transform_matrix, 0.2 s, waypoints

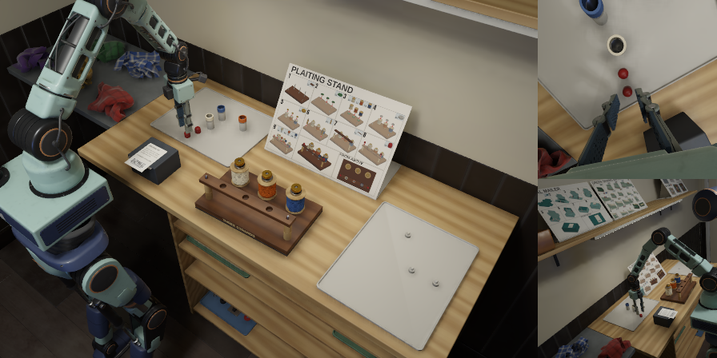R 521 54 60, 0 0 -100, -29 -96 0, 35. Base. Camera -352 -980 1103, 56 43 -71, 60 -80 -1
matrix: 0.957 -0.291 -0.003 0.521 -0.291 -0.957 0.004 0.054 -0.004 -0.003 -1.000 0.060; gripper: 0.035
base: 0.000 0.000 0.000

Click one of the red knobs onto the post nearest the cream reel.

matrix: 0.957 -0.292 -0.002 0.523 -0.292 -0.957 0.004 0.053 -0.003 -0.003 -1.000 0.039
